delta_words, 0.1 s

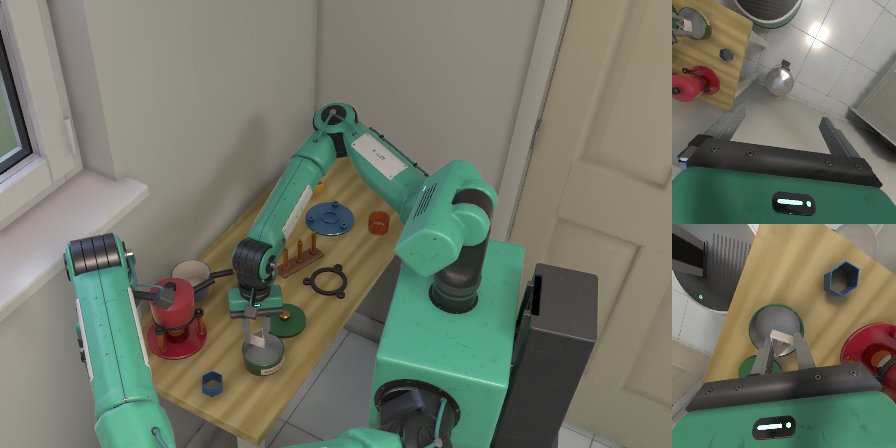R -114 1316 1093, 1 99 -14, -99 -1 -17, 29. L -303 992 778, 0 100 0, -26 0 -97, 110. Base. Camera 2193, 3 67 74, 100 -4 0

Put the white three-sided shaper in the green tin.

R right 3 down 7 near 2 tipaway 0 close 4 L right 0 B500500500
